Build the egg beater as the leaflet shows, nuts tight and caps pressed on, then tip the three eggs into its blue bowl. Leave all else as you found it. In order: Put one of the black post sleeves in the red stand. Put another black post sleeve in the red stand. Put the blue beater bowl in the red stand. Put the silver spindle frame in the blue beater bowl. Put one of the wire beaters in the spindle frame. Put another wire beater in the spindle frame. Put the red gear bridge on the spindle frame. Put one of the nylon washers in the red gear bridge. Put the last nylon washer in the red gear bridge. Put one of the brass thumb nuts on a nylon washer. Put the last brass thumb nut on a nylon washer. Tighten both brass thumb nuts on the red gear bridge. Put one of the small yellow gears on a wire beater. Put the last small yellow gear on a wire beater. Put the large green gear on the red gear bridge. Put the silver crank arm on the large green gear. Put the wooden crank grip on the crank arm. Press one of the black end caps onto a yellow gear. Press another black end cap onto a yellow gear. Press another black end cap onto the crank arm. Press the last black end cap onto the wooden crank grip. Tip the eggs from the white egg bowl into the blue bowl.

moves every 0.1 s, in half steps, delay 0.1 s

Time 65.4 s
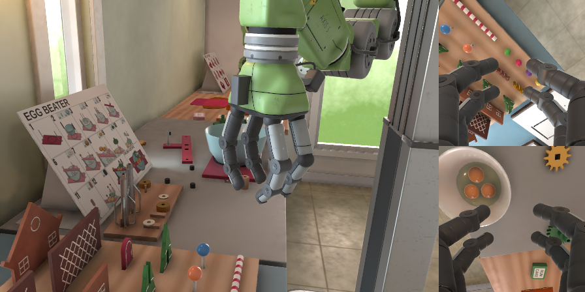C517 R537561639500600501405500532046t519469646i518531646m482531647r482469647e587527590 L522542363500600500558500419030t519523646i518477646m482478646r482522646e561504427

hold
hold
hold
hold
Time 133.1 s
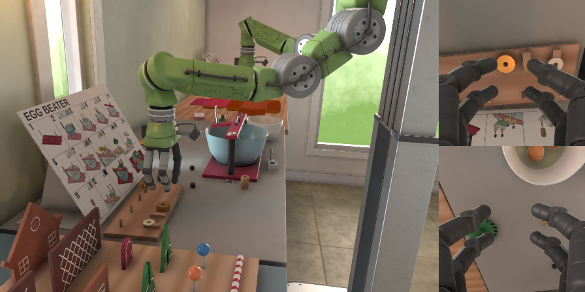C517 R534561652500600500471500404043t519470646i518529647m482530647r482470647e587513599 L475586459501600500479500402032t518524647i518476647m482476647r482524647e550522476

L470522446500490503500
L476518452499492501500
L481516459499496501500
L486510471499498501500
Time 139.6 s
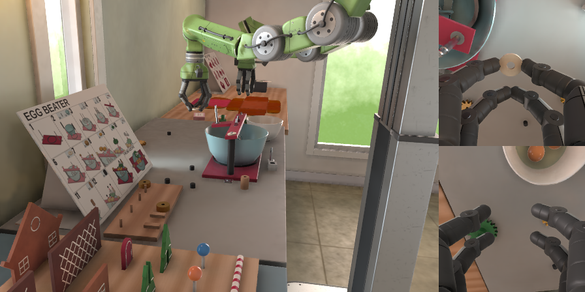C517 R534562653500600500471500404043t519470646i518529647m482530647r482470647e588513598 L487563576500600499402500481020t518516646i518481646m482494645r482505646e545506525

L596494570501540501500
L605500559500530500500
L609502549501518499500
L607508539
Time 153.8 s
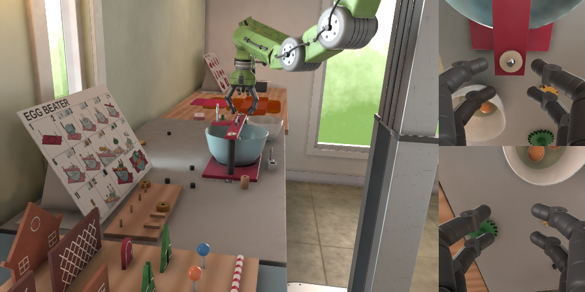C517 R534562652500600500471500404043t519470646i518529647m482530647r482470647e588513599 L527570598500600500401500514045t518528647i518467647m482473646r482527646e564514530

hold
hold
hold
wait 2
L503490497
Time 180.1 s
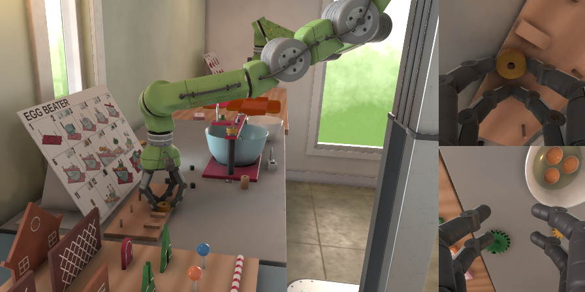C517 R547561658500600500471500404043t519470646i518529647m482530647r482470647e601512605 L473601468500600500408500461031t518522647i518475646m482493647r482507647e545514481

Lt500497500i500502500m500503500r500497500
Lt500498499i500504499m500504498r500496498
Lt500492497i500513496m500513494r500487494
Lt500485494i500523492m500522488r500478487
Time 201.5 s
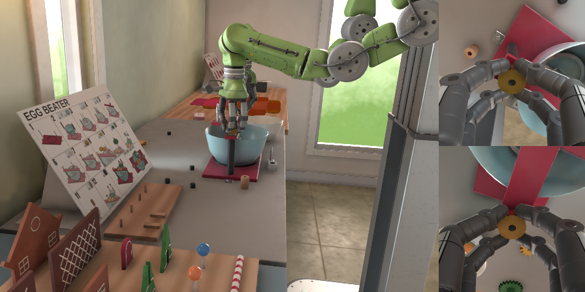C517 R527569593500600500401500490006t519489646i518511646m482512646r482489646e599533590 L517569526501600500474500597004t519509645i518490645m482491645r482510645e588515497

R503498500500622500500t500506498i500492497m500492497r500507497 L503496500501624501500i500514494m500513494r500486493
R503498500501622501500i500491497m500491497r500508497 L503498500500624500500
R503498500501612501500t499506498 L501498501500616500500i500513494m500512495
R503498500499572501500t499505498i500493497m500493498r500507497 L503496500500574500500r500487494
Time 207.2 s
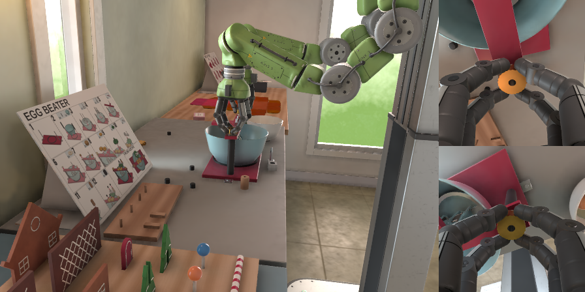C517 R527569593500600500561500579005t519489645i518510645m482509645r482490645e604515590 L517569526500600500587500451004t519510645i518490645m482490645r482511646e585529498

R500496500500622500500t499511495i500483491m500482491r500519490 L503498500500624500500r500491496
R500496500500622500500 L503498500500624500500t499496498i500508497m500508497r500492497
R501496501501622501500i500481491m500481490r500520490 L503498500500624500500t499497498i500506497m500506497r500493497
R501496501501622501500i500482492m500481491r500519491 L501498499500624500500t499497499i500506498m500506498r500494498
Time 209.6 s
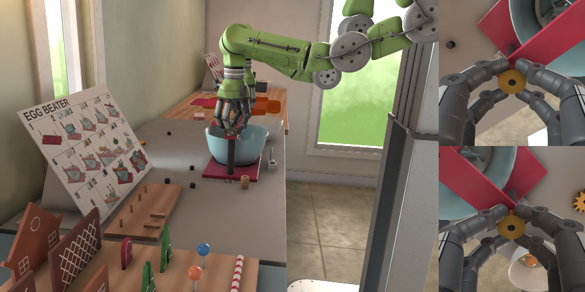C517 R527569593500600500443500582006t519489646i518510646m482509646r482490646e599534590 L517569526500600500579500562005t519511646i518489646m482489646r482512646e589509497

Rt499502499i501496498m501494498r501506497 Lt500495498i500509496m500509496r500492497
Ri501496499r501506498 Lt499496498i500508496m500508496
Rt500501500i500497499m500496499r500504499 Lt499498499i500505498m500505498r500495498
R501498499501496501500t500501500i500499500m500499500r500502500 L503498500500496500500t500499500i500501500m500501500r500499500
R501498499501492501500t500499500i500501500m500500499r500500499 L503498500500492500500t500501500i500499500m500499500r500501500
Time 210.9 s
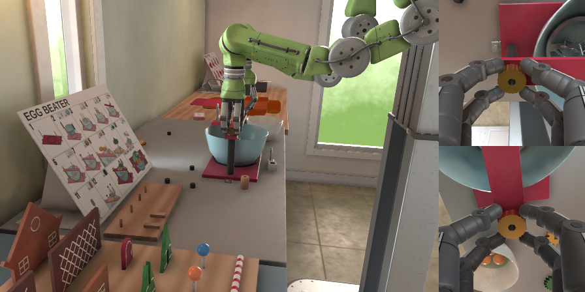C517 R527569593500600500401500515018t519483646i518516646m482516646r482484646e600533590 L517569526500600500508500600017t519516646i518483646m482484646r482517646e588513497

R503498500500378500500t500499500i500501501m500501500 L503500500500376500500i500500501m500499501
R501500501500378500500r500499500 L503500500500378500500t499501501i500499501m500499501r500501501
R503500500500378500500i500501500 L503498500500378500500t499501501
R501498499500378500500 L500498500500376500500
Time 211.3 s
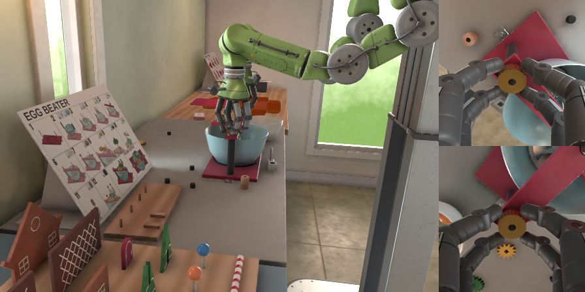C517 R527569593500600500425500434019t519482646i518517647m482517646r482482646e601530590 L517569526500600500428500569019t519517646i518483647m482482646r482518647e588517497

R501498499501380501500 L501498499500376500500
R503500500501380501500 L503500500500376500500
R503498500500378500500 L503500500500378500500
R503498500500378500500 L501498501500378500500
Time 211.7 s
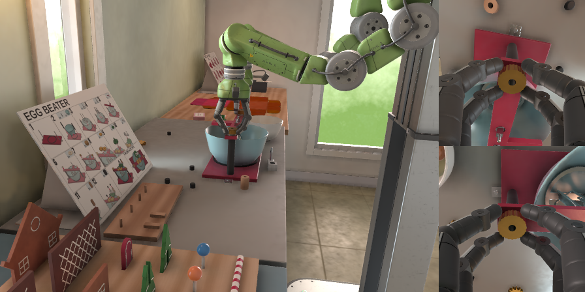C517 R527569593500600500502500400020t519482646i518518646m482517646r482482646e602527590 L517569526500600500401500488019t518518647i518483647m482482646r482518647e588521498

R503498500500380500500 L501498499500376500500
R501498499501378501500 L501498499500376500500
R500498500501378501500 L501500499500378500500
R503500500501378499500 L503500500500378500500
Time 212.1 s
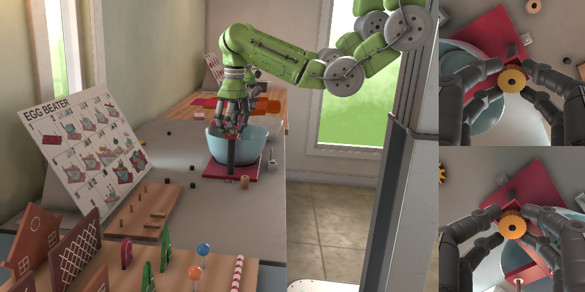C517 R527569593500600500578500438020t519482646i518518646m482517646r482482646e602523590 L517569526500600500447500415019t518518647i518483647m482482646r482518647e587524498

R503500500501380499500 L503500500500376500500
R503500500500378500500 L503498500500376500500
R501498499499378501500 L500498500500378500500
R501498499500378500500 L500498500500376500500
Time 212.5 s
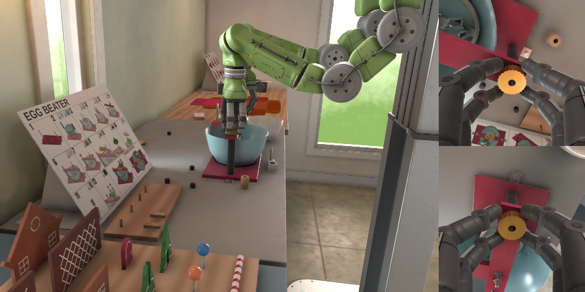C517 R527569593500600500598500520020t519482646i518518646m482517646r482482646e603520590 L517569526499600500532500405019t518518647i518483647m482482646r482518647e586528498

R503498500500380500500 L501500499500376500500
R503498500500380500500 L503500500500378500500
R503498500500378500500 L503498500500378500500
R501498499500378500500 L503498500501376501500
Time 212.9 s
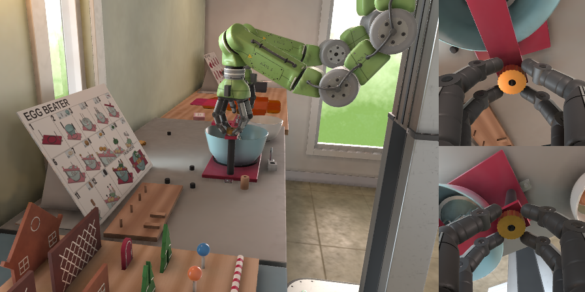C517 R527569593500600500548500588020t519482646i518518646m482517646r482482646e604516590 L517569526500600500593500464019t518518647i518483647m482482646r482518647e585531499

R501500499500378500500 L501498499501376501500
R503500500500386500500 L501500499500386500500
R501498501499426501500 L501500499500426500500
hold
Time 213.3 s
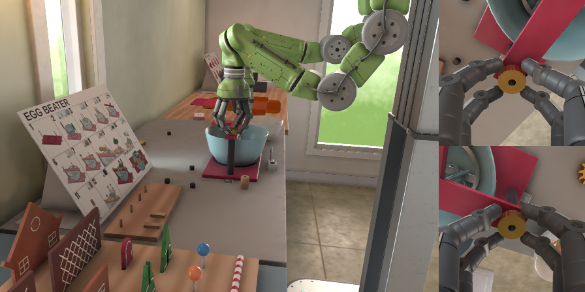C517 R527569593500600500468500595020t519482646i518518646m482517646r482482646e604513590 L517569526500600500589500545019t518518647i518483647m482482646r482518647e584534499

R501498499500496500500 L503498500500496500500
Re501486499 Le504482498
hold
hold
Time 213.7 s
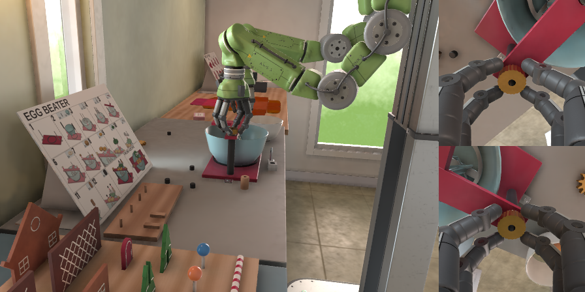C517 R527569593500600500463500593020t519482646i518518646m482517646r482482646e604512590 L517569526500600500587500550019t518518647i518483647m482482646r482518647e584533499

R503500500
hold
hold
hold
L501500499
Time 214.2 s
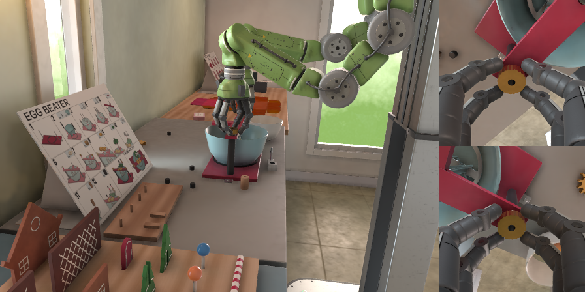C517 R527569593500600500463500593020t519482646i518518646m482517646r482482646e604511590 L517569526500600500587500550019t518518647i518483647m482482646r482518647e585532499

hold
L503500500
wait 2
R503498500501504501500t499504500i500496500m500496500r500505500 L500498500500502500500t500495500i500505500m500505500r500494500
R503498500501508501500 L501498499500508500500
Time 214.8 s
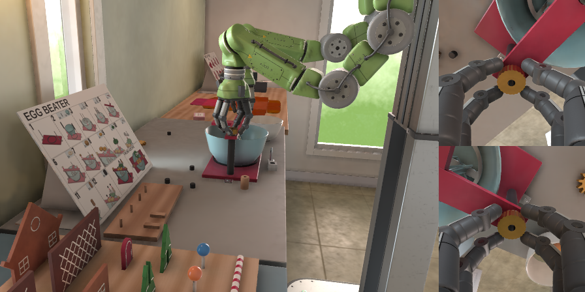C517 R527569593500600500463500593020t519482646i518518646m482517646r482482646e604511590 L517569526500600500587500550019t518518647i518483647m482482646r482518647e585532499

R501500499500514500500t500504500i500496500r500505500 L501498499500516500500t500495500i500505500m500505500
R501500499500524500500t500501500i500499500m500499500r500502500 L503500500500524500500t500498499i500504499m500503499r500496498
R503498500500542500500t500505498i500493497m500493497r500507497 L503500500500542500500t500494497i500508496m500508496r500491495
R501498501499564501500t500508497i500489495m500488495r500511495 L503500500500564500500t500494497i500510495m500509496r500489495
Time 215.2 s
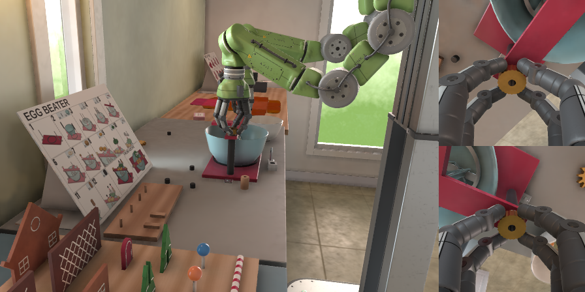C517 R527569593500600500473500596012t518486646i518514646m482514646r482487647e604512590 L517569526500600500592500540010t518513647i518487647m482487647r482514647e584532499

R500498500499590501500t500509496i500487494m500487494r500512494 L501498499500590500500t500496498i500509496r500491496
R501498499500610500500r500512494 L503496500501612501500t500495498i500510496m500509496r500489496
R501498499500618500500t500508496i500487494m500488494r500514493 L501496501501622501500t499493497i500512495m500511495r500487495
R501496499501622501500t500509496i500485494m500486494r500516493 L501496501500624500500t499491496i500515494m500513494r500485494
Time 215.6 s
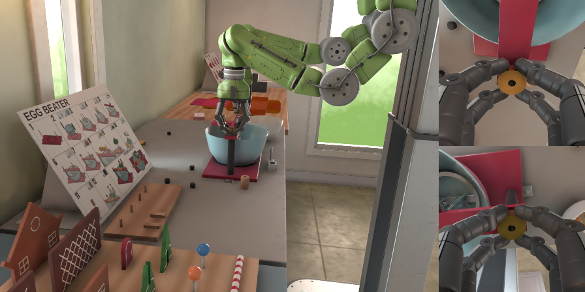C517 R527569593500600500532500595005t519489645i518510645m482510644r482490645e604515590 L517570526500600500598500481005t519510645i518489645m482489645r482511645e585530498

R501496501501622501500t500510495i500483492m500484492r500517491 L501496501500624500500i500515493m500515493r500484493
R501496501499622501500m500484493r500517492 L503496500500624500500t499490496i500516493r500483493
R501496501499622501500t499511495i500482491m500483492r500519491 L503496500500624500500i500514494m500514494r500485493
R500496500500622500500 L503496500500624500500t499492496i500513494m500513494r500486494
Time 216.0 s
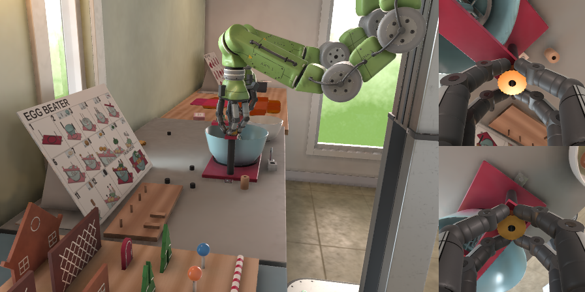C517 R527569593500600500593500536003t519491644i518510645m482509644r482491644e604519590 L517570526500600500547500412003t519509645i518491645m482490645r482510645e586527498

R500496500500622500500t499510496 L503498500500624500500t499493497i500511495m500511496r500488495
R501496501500622500500m500482492 L501498501500624500500t499495498i500509496m500509497r500490496
R501496501500622500500 L503498500500622500500t499496498i500508497m500507497r500492497
R501496501500622500500m500483492r500518491 L503498500501622501500t499496498i500507497m500506497r500493497
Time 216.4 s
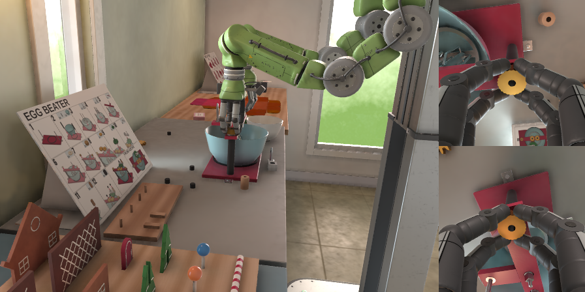C517 R527569593500600500588500452003t519491645i518510645m482509644r482491645e603523590 L517570526500600500461500408003t519509645i518490645m482490645r482510645e587524498

R501498501500622500500t499509496i500484492m500484493r500517492 L501498499500624500500t499497499i500506498m500505498r500494498
R501498501500622500500t499508496i500484493m500485493r500516492 L503498500500624500500i500505498m500504498r500495498
R501498501500622500500t499508497i500485494m500486494r500515493 L501498501500624500500
R503496500500622500500t499507497i501486494 L501498501501624501500t499498499
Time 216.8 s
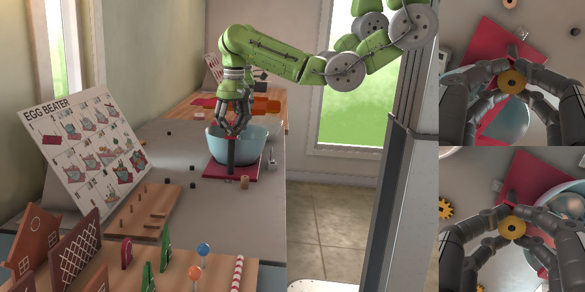C517 R527569593500600500519500402003t519491645i518510645m482509645r482491645e602526590 L517570526500600500404500472005t519510646i518490646m482490645r482511646e587521498

R503498500500622500500m501487494r501514494 L501498501501624501500i501505498m501504499r501496499
R501498501500622500500t499506497i501487494m501488494r501513494 L503498500500624500500i501505498m501504499r501496499
R503498500500622500500i501489495m501489496r501512495 L503498500499624501500i501505498
R503498500500622500500t499505498i501490495m501490496r501511495 L503498500501624501500i501505498m501504498r501496498
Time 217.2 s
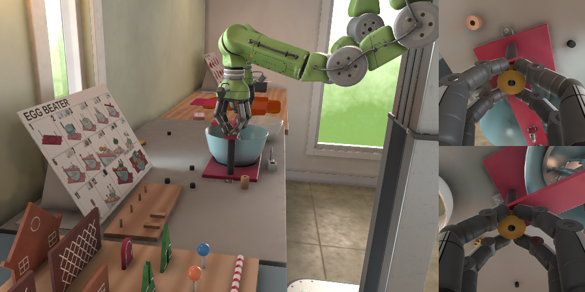C517 R527569593500600500437500423003t519490645i518510645m482509645r482491645e601530590 L517570526500600500418500557005t519510646i518489646m482489646r482511646e588517497

R503498500499622501500i501490495m501491496r501511495 L501498501501624501500
R503498500499622501500t499505498i501490496m501490496r501511495 L503498500500622500500t499499500i501504499m501503499r501497499
R503498500500622500500i501491496m501491496r501510495 L503498500500622500500m501504499r501496499
R503498500500620500500t499505498i501491496m501491496r501510496 L503498500500624500500t499498499i501506498m501505498r501495499
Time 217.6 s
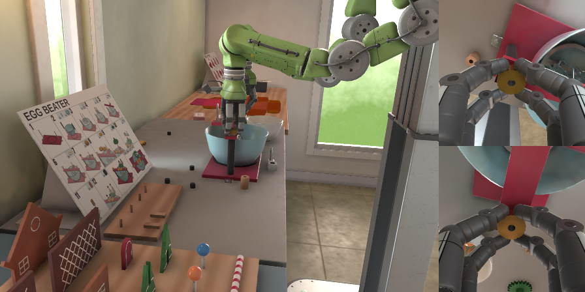C517 R527569593500600500400500499004t519490645i518510645m482509645r482490645e600533590 L517570526500600500492500600005t519510646i518489646m482489646r482511646e588514497

R503498500500620500500t499504498i501491496m501491496r501510496 L503498500500624500500i501505498m501504498r501496498
R503498500499614501500i501491496m501491496r501510496 L501498501500616500500t499499500i501504499m501503499r501497499
R503498500500574500500 L503498500501574501500t499500500i501503499m501502499r501498499
R503498500500530500500 L503498500501530501500i501503499m501502499r501497499
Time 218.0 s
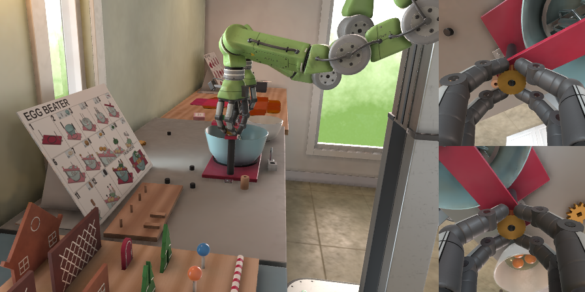C517 R527569593500600500434500575004t519489645i518510645m482509645r482490646e599535590 L517570526500600500571500571005t519510646i518489646m482489646r482511646e588510497

Ri501492497m501492497r501509496 Li501503498m501502499r501498499
Rt499503499i501494497m501494497r501508496 Li501502499m501501500r501499500
Ri501494497m501494497r501508496 Li501502499m501502499r501498499
Ri501494497m501494497r501508496 Lt499498499i501504499m501503499r501497499
Ri501493497m501493497r501509496 Li501505498m501504498r501496499
Rt499504499i501492497m501492497r501509496 Li501505498m501504498r501496499
Ri501491497m501492497r501510496 Li501505498m501504498r501496498
Rt499504498i501491496m501492496r501510495 Li501505498m501504498r501496498
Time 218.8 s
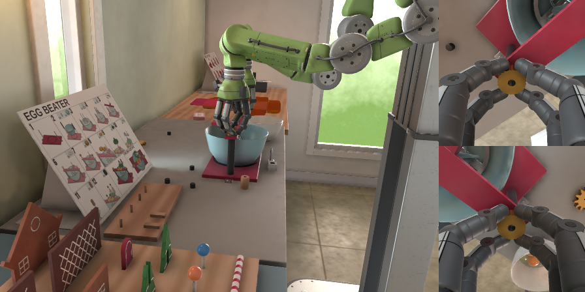C517 R527569593500600500444500583005t519490645i518510645m482510645r482490645e599535590 L517570526500600500579500561005t519510646i518489646m482489645r482511646e589510497

Ri501492497m501492497r501509497 Li501505498m501504499r501496499
Rt499503498i501493497m501493497r501508497 Lt499497498i501506497m501505498r501495498
R503498500500498500500t500502500i501497499m501497499r501504499 L503496500500498500500t500498499i501503499m501503499r501497499
R503498500500494500500t500500501i500500501m500500501r500500499 L503496500500496500500t500500501i500500501m500500499r500500499
R503498500500488500500t500499500i500501500m500501500r500499500 L503496500500490500500t500501500i500499500m500499500r500501500
R501498499500482500500t500498500i500501500m500502500r500499500 L503496500500482500500t500502500i500498500m500498500r500502500
R501498499500468500500t500497499i500502499m500503499r500499499 L503498500500466500500t500503500i500497500m500498500r500503500
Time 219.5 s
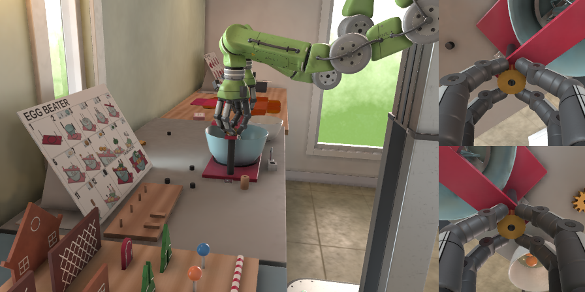C517 R527569593500600500440500580006t519489646i518511646m482510645r482488646e599535590 L517569526500600500577500564007t519511646i518488646m482488646r482511646e589510497

R503498500500448500500t500497500i500502500m500503500r500498500 L503498500500446500500t500503500i500497500m500497500r500503500
R503500500500424500500t499497500i500503499m500504500r500498499 L503498500500422500500t500503500i500496500m500497500r500504500
R501500499500400500500t499497500 L503500500500398500500i500497499m500498499
R501498499500384500500t500499500m500501500 L501500499500384500500
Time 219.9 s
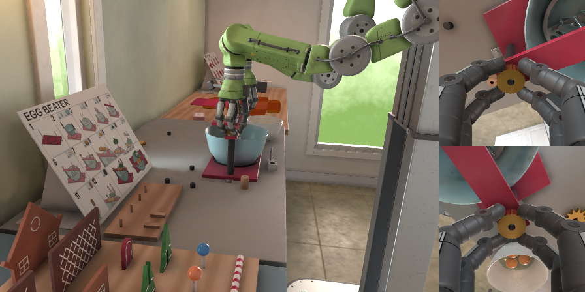C517 R527569593500600500416500554013t519485646i518515646m482514645r482486646e599534590 L517569526500600500548500588014t519515646i518485646m482484646r482515646e589512497

R503498500500378500500i500501500r500499500 L501498499500378500500t500501500i500499500m500501500
R503498500500378500500t500499501i500501501m500501501r500498501 L503498500500376500500t500501500m500500501
R503498500500380500500i500501501 L503500500500376500500t500502500m500499501
R501498499500380500500i500501501m500502501 L501500501500376500500r500501501
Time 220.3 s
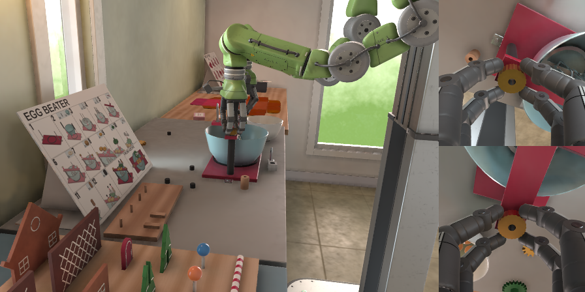C517 R527569593500600500404500472016t519484646i518516645m482515645r482485645e600531590 L517569526500600500465500594018t519516646i518483646m482484646r482517646e588516497

R501500499500378500500t500499500r500499500 L501500499499376499500
R501500499500378500500i500501500r500499500 L501498499499378499500i500499501
R501498501501378501500i500501500 L501498499500378500500
R501498501501378501500m500501500 L503498500500378500500
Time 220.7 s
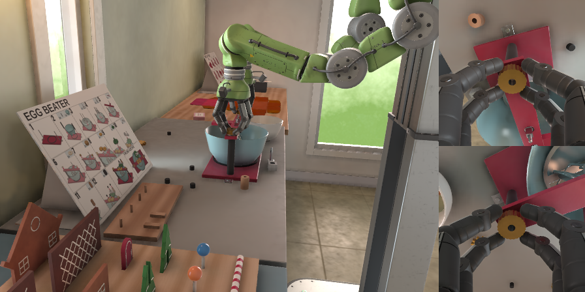C517 R527569593500600500460500408019t519482646i518517646m482517646r482483646e601528590 L517569526500600500405500532020t519518646i518482646m482483646r482518647e588520498

R503498500500378500500 L503498500500376500500
R503498500500378500500 L503500500500376500500
R503500500500378500500 L501500501500376500500
R501500499500378500500 L500500500500376500500
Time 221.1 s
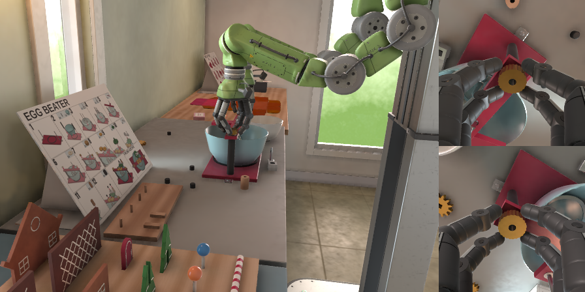C517 R527569593500600500545500410020t519482646i518518646m482518646r482483646e602525590 L517569526500600500415500447020t519518646i518482647m482483646r482518647e587524498

R501498499500380500500 L501498499500376500500
R503498500501380501500 L501498499500378500500
R503498500501378501500 L503500500500378500500
R503500500500378500500 L503500500500376500500
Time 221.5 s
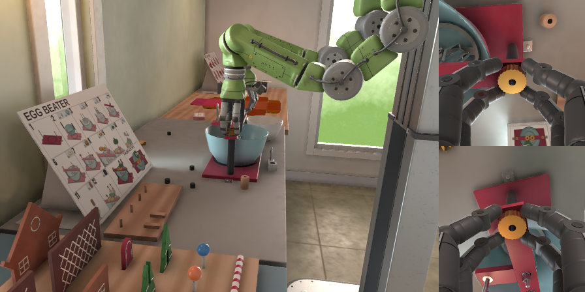C517 R527569593500600500597500476020t519482646i518518646m482518646r482483646e603522590 L517569526500600500487500401020t519518646i518482647m482483646r482518647e586527498

R501498499500378500500 L503498500500376500500
R501498499500378500500 L501498499500376500500
R501498499500378500500 L501500499500376500500
R501500501501378501500 L501500499500378500500
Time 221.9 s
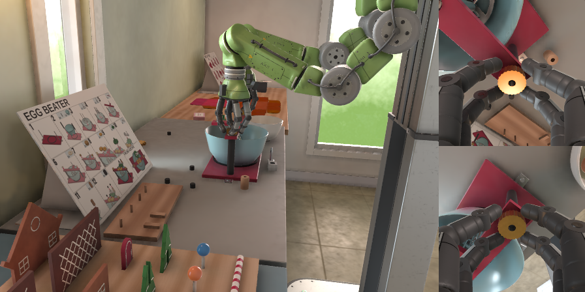C517 R527569593500600500580500560020t519482646i518518646m482518646r482483646e603518590 L517569526500600500569500428020t519518646i518482647m482483646r482518647e585530499

R503500500500378500500 L501498501500378500500
R503498500500378500500 L503498500500376500500
R503498500500378500500 L503498500500376500500
R503498500500404500500 L501500499500404500500
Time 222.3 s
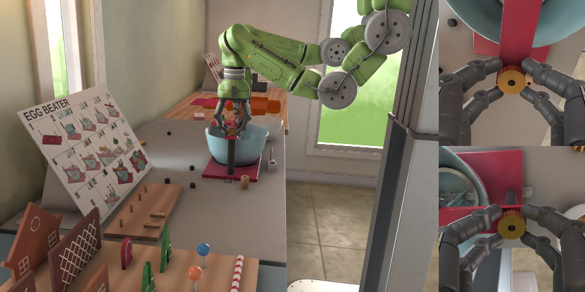C517 R527569593500600500505500600020t519482646i518518646m482518646r482483646e604514590 L517569526500600500600500508020t519518646i518482647m482483646r482518647e584533499

R501498499500452500500 L501498499501450501500
Re503478500 Le507486498
hold
R503498500
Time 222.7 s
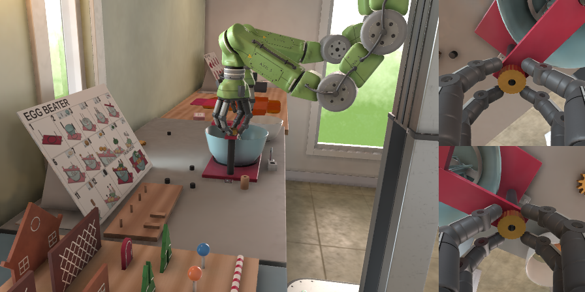C517 R527569593500600500463500593020t519482646i518518646m482518646r482483646e604512590 L517569526500600500586500550020t519518646i518482647m482483646r482518647e584533499

Re503492500
hold
hold
hold
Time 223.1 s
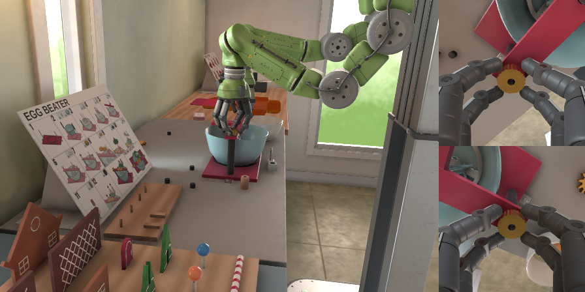C517 R527569593500600500463500593020t519482646i518518646m482518646r482483646e604511590 L517569526500600500587500550020t519518646i518482647m482483646r482518647e585532499

R501498499500502500500t500504500i500496500m500496500r500503500 L503500500500504500500t500496501i500506500m500504501r500494500
R503498500500506500500 L503500500500508500500
R503500500500514500500t500504500i500496500m500496500r500503500 L501500499500514500500t500496500m500504500
R503500500501524501500t500503500i500496500m500496500r500503500 L501500499500524500500i500504498m500504498r500496498
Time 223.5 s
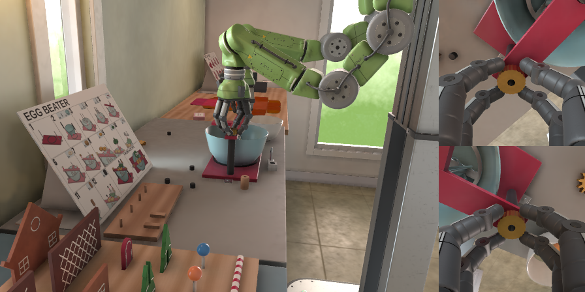C517 R527569593500600500465500594014t519485646i518515646m482515646r482485646e604511590 L517569526500600500588500547014t519515647i518485647m482485647r482514647e585532499

R501498499501542501500t500503499i500496499m500496499r500504499 L501500501500544500500t500494497i500509496m500509496r500490496
R501500499499564501500t500507497i500490496m500490496r500510496 L501500501500564500500
R503500500499590501500t500509495i500486493m500486493r500513494 L503498500500590500500t500494497i500510496m500510496r500488495
R501498501500610500500t500508496i500488494 L501498501500612500500t499493497i500514494m500513494r500485493
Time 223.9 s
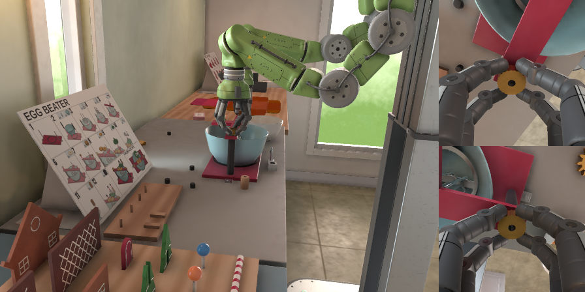C517 R527569593500600500494500600007t519488646i518511646m482512646r482489645e604512590 L517570526500600500598500520006t519511645i518489646m482489645r482512646e585532499

R500498500500618500500t499509496i500486494m500486494r500513494 L501498501500622500500t499492497i500516493m500514494r500484492
R501496499499622501500t499510497i500485494m500485494r500515494 L503496500500624500500t499491496i500517492m500515493r500483492
R501496499499622501500t499511496i500483492m500483492r500517492 L503496500500624500500i500515493
R501496501500622500500t499511495i500482491m500481491r500518492 L503496500500622500500t499492497m500513494r500485493
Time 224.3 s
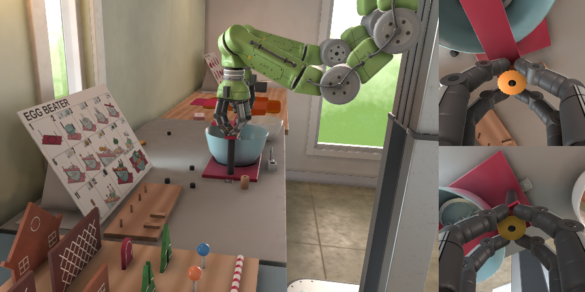C517 R527570593500600500569500573003t519491645i518509645m482510645r482490644e604516590 L517570526500600500580500440003t519509645i518490645m482491645r482510645e585529498

R503496500500622500500t499510495i500484492m500483492r500516493 L503496500501622501500t499493497i500513494m500512495
R501496499500622500500t499508496i500486494m500486494r500514494 L503496500501624501500m500511495r500487494
R501498501500622500500t499507497i500488495m500487495r500512495 L503496500500624500500t499494497i500511495m500510495
R501498501500622500500t499506497i500489495m500489495r500511495 L503496500500624500500t499495498m500510496r500489495
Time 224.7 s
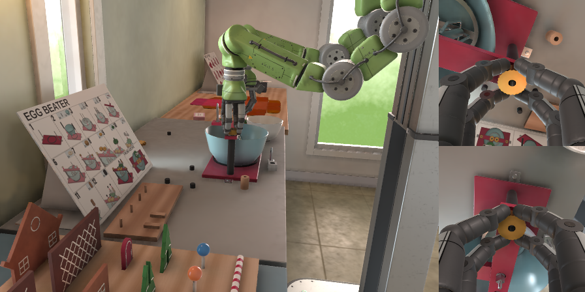C517 R527570593500600500600500494002t519491645i518509645m482510645r482490645e603520590 L517570526500600500505500400003t519509645i518490645m482491645r482510645e586526498

R503498500500622500500t499505498i500490496m500489496r500510496 L503496500500624500500i500510496m500509496
R503498500500620500500i500491496m500490496r500508496 L503496500500624500500t499495498
R501498501500622500500t500504498m500491496 L503496500500624500500i500510496r500490496
R501498501500622500500i500492497m500492496r500508497 L503498500501624501500t499496498i500509496m500508497
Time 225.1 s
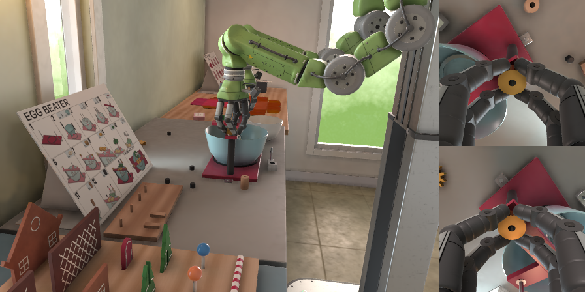C517 R527570593500600500560500420003t519490645i518510645m482510646r482490645e603524590 L517570526500600500426500433004t519510645i518490645m482490645r482510645e587523498

R501498501500622500500r500507497 L501498499501624501500
R501498501500622500500m500491496r500508496 L500498500500624500500m500507497r500491496
R501498501500622500500t499505498i500490496m500490496r500509496 L501498501500624500500
R503498500500622500500i500489495r500510496 L503498500500624500500
